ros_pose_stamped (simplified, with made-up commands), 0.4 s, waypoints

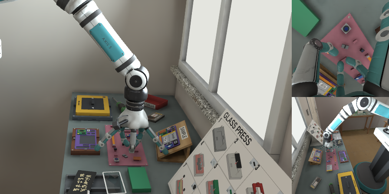R 689 -47 34, 0 0 -100, -7 100 0, 26, tips 0 -21 133, 112 -36 129, 12 17 133, -12 17 133, -113 -37 129. Camera 698 -1165 615, 2 94 -33, 100 1 9
pose: {position: {x: 0.6892, y: -0.0470, z: 0.0336}, orientation: {x: 0.036, y: -0.999, z: -0.001, w: 0.002}}
gripper: {position: 0.0260}
thumb: {thumb_x: 0.0000, thumb_y: -0.0209, thumb_z: 0.1327}
index: {index_x: 0.1123, index_y: -0.0364, index_z: 0.1293}
middle: {middle_x: 0.0123, middle_y: 0.0174, middle_z: 0.1329}
ring: {ring_x: -0.0119, ring_y: 0.0168, ring_z: 0.1328}
little: {little_x: -0.1129, little_y: -0.0368, little_z: 0.1290}

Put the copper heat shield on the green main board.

pose: {position: {x: 0.7131, y: -0.0672, z: 0.0306}, orientation: {x: 0.035, y: -0.999, z: 0.000, w: 0.000}}
gripper: {position: 0.0262}
thumb: {thumb_x: 0.0000, thumb_y: -0.0210, thumb_z: 0.1328}
index: {index_x: 0.1124, index_y: -0.0366, index_z: 0.1291}
middle: {middle_x: 0.0130, middle_y: 0.0174, middle_z: 0.1328}
ring: {ring_x: -0.0120, ring_y: 0.0169, ring_z: 0.1327}
little: {little_x: -0.1121, little_y: -0.0366, little_z: 0.1292}
